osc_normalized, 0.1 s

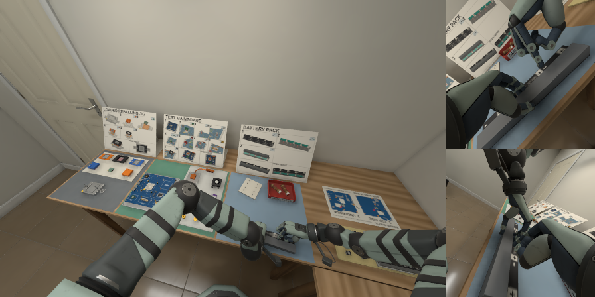R 354 -223 53, -10 49 -87, 43 81 40, 0, tips 18 37 67, 14 41 105, 5 37 62, -8 34 56. L 365 -156 24, -1 -17 -99, -94 33 -4, 24, tips 13 -18 104, 18 -55 106, 4 -54 105, -11 -53 103. Base. Camera 138 0 745, 74 3 -67, 4 -100 0

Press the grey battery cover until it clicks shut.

[0.014, -0.062, 0.012, 0.022, 0.055, 0.055, 1.00, 0.000, 0.000, 0.000, 0.002, -0.010, 0.001, 0.000, 0.000, 0.000, 0.000, 0.000, 0.000, 0.002, 0.000, 0.016, 0.000, 0.000, 0.000, 0.78, 0.000, 0.000, 0.000, 0.000, 0.000, 0.000, 0.000, 0.000, 0.000, 0.000, 0.000, 0.000, 0.000, 0.000, 0.000]
